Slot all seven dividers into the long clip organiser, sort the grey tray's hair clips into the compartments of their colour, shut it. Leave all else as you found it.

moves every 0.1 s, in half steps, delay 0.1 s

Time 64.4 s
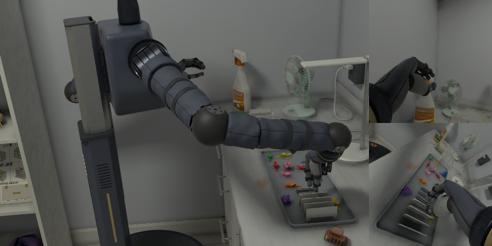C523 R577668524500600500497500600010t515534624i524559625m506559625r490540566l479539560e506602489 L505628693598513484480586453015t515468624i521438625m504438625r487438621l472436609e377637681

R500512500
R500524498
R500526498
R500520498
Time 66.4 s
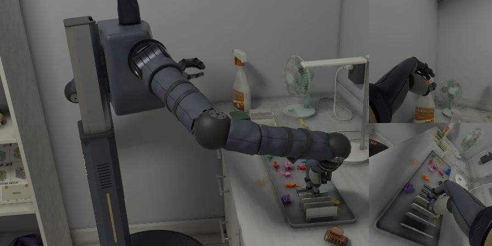C523 R577675523500600500497500600000t515541624i524554626m506555625r490540564l479539558e507605490 L505628693598513484480586453015t515468624i521438625m504438625r487438621l472436609e377637681

R500464500t501511496i498492497m499494497r500500497l501501497
R500450500
R498444514r500500497l500500498
R495442536i498494498m500495498r500501497l500500498
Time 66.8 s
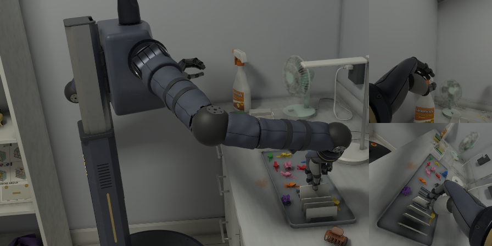C523 R577666523501600500497500600000t515541625i524553626m506554625r490540561l479540555e506602489 L505628693598513484480586453015t515468624i521438625m504438625r487438621l472436609e377637681

R491454564502500500500
R489476590502502498500
R488492604502502498500r500501498l500501498
R488496608502502498500
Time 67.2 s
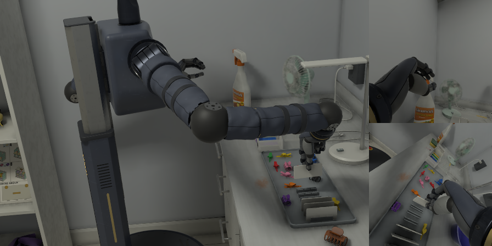C523 R575659539501600500498500600000t515541625i523553626m506554625r490541558l479540553e506599488 L505628693598513484480586453015t515468624i521438625m504438625r487438621l472436609e377638681

R488496610502502498500
R488494610502502498500r500501499l500501499e526524522
R486494608504502498500
R488494608504502498500
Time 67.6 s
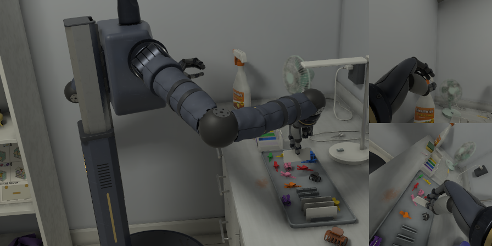C523 R573658563503600501499499600000t515541625i523553626m506554625r490542556l478541551e510605492 L505628693598513484480586453015t515468624i521438625m504438625r487438621l472436609e377637681

R486496608502502498500
R488494608502502496500
R488494608
R486494608502502498500
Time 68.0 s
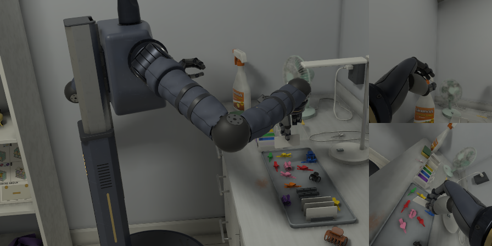C523 R570657586504600503500497600000t515541625i523553626m506554625r490542556l478542551e518613500 L505628693598513484480586453015t515468624i521438625m504438625r487438621l472436609e377637681

R486494608502502496500
R488494608504502496500
R488494608
R486496608502502498500
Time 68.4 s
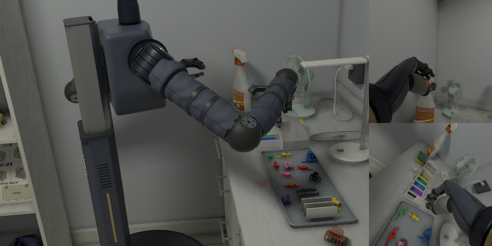C523 R567655610506600504502496600000t515541625i523553626m506554625r490542556l478542551e527620514 L505628693598513484480586453015t515468624i521438625m504438625r487438621l472436609e377637681

R488494608502502496500
R488494608502502496500
R486494606502502498500
R486496604502502498500
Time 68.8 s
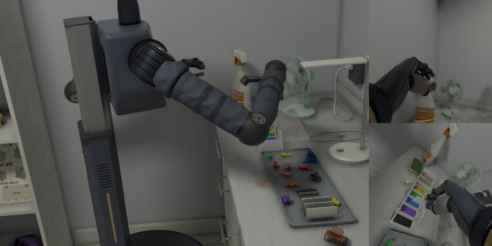C523 R565654633508600505503495600000t515541625i523553626m506554625r490542556l478542551e535625532 L505628693598513484480586453015t515468624i521438625m504438625r487438621l472436609e377637681

R489504586
R493518560502500496500e507508548
R497528532e498510522
R498528512e494510506
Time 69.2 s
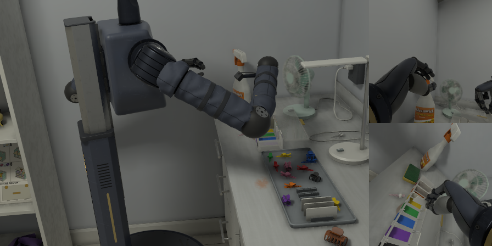C523 R563657650509599505503495600000t515541625i523553626m506554625r490542556l478542551e539628548 L505629693598513484480586452015t515468624i521438625m504438625r487438621l472436609e377637681

R498524502
R498522498
R500516500
R502506500502502500500
